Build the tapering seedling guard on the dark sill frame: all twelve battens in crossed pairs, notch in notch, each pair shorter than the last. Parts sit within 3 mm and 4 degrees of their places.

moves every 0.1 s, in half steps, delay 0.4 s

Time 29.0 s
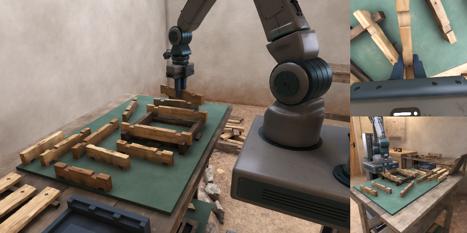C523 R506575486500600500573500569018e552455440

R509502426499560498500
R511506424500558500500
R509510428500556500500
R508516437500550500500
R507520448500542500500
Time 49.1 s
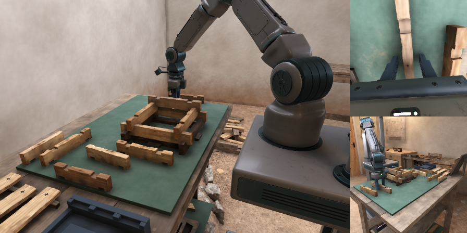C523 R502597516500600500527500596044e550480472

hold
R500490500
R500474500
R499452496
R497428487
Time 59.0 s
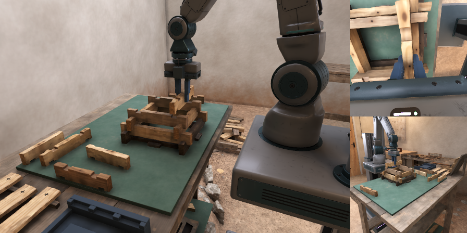C523 R507567447500600500593500462018e561446416

R500510500
R501518502
R500524500
R500524500
R500518500
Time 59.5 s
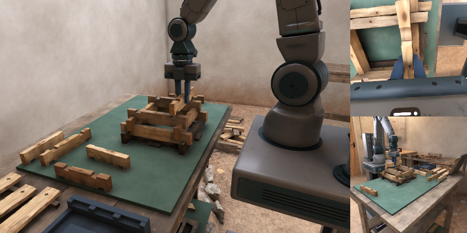C523 R507568447500600500592500462018e560446417

hold
R500502500
hold
hold
R500500500500498500526
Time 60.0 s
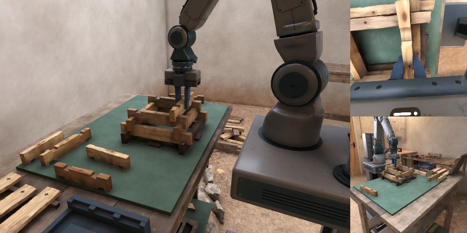C523 R507573447500600500592500462018e557447419

hold
hold
hold
R500490500
R500474500
R494456499
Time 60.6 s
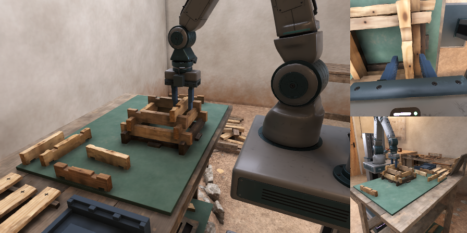C523 R507573447500600500593500463044e556447420

R485442497
R458444490
R429454482500502500500
R404472477
R392484474
R388494472
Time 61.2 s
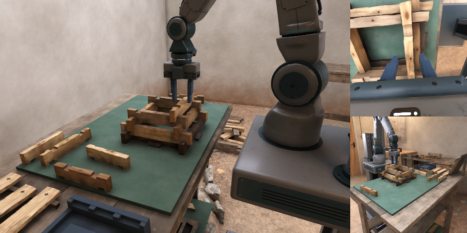C523 R505565447500600500593500463044e561446416

R388500472
R388504472498502501500e425536525
R388506472e424540523
R388508472500502500500e420546516
R388512472
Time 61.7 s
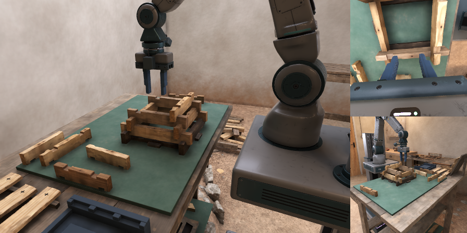C523 R485557442500600500592500462044e550449418

R389518474
R390522475
R392530474500502503500
R393538473
R400550478501502502500
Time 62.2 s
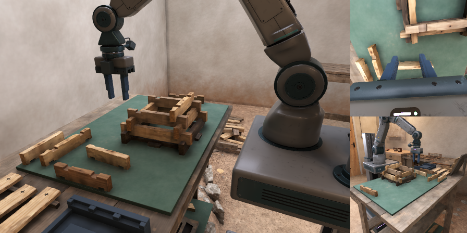C523 R452559434501600500592499461044e529460423

R410562480
R428572484500502500500
R450574489
R471566495
R486548498
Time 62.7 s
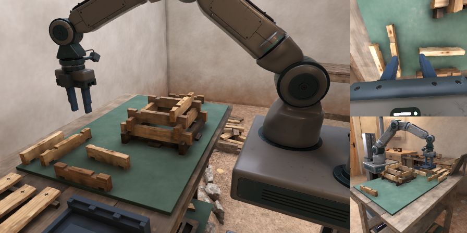C523 R424567427500600500592500460044e507480421

R494528499
R500512500
hold
hold
hold
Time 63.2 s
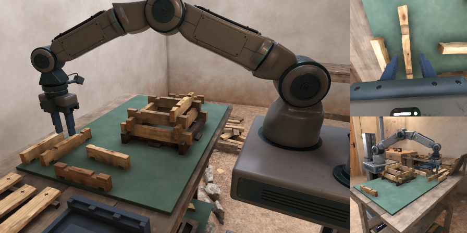C523 R412583424501600500591499459044e495498419

R500514503
R498530501
R498542501
R500542500
R500534500e496516508
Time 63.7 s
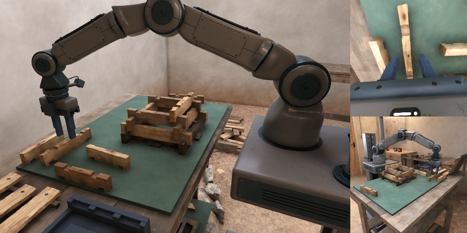C523 R412586424500600500591500459044e494499419

R503524500
R500510500
R500502500
hold
R500500500500500500460
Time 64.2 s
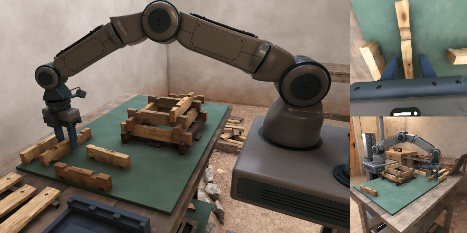C523 R412596424500600500591500459044e493503420

R500500500500500500460
R500500500500500500473
hold
R500496500
R500482500
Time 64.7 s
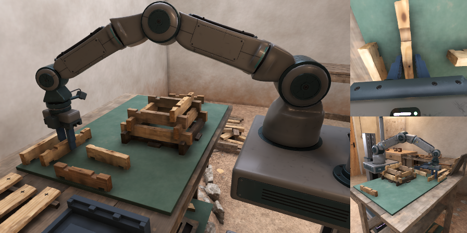C523 R412596424500600500591500459017e492504420

R501462502
R508438504
R518420509
R532410518
R550412527500498500500
R569422537
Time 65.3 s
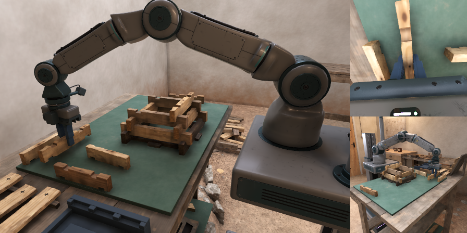C523 R412591425500600500591500459018e493502420

R581436543
R587452548499498498500
R591464550e573432526
R595474551500498500500e574438525
R597480553
